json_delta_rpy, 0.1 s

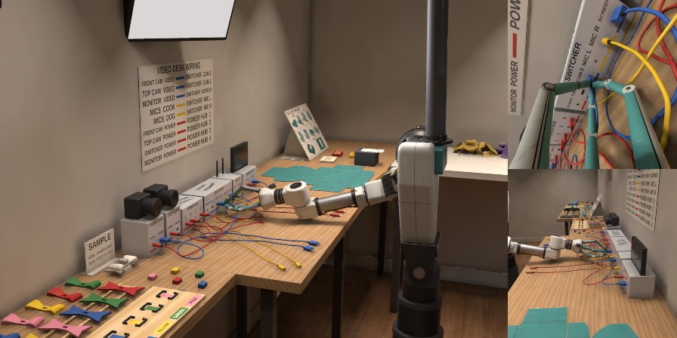R 782 -449 41, 97 4 -24, -24 13 -96, 1, tips 0 -11 199, 4 4 200, -4 1 198. Base. Camera -145 1704 717, 35 -91 -22, -93 -36 0

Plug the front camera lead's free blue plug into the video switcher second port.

{"arm": {"position": {"x": 0.5, "y": 1.3, "z": -1.0}, "grip": 0.00}}
